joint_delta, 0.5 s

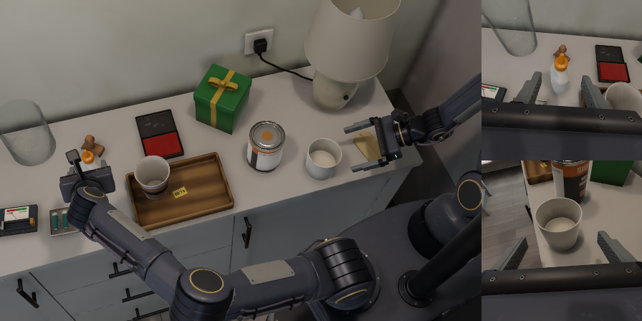R joints 13 32 1 139 99 40 1, 359 -63 94, 35 79 -50, 92 -40 1, 110. L joints -98 -43 -117 71 -15 40 124, 545 588 189, 76 -14 -63, -18 -98 0, 62. Torso joints 531. Camera -139 590 1311, 42 -26 -87, -45 -89 5

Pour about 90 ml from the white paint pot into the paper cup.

R430605522467677500379500
